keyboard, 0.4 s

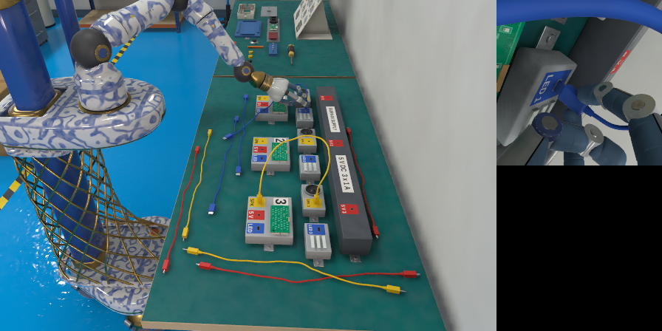R 194 717 1312, 87 49 -1, 49 -87 -3, 20, tips 0 28 101, 13 0 145, -13 0 145. Base. Camera 780, -1 61 80, 100 2 0

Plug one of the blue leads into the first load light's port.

> a1 f12 x15
